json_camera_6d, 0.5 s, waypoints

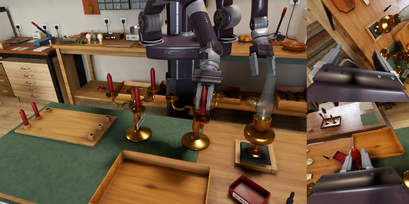R 162 9 736, -23 89 -40, -95 -12 28, 23. L 482 -127 985, 6 100 -7, -91 2 -42, 94. Base. Camera 633, -5 -87 -49
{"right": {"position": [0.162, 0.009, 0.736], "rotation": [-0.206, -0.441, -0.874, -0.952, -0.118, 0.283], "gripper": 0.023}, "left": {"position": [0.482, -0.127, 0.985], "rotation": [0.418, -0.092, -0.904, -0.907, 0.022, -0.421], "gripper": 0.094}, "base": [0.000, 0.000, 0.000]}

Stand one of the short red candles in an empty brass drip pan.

{"right": {"position": [0.163, 0.017, 0.742], "rotation": [-0.205, -0.441, -0.874, -0.952, -0.117, 0.283], "gripper": 0.000}, "left": {"position": [0.482, -0.127, 0.985], "rotation": [0.417, -0.093, -0.904, -0.907, 0.023, -0.421], "gripper": 0.094}, "base": [0.000, 0.000, 0.000]}
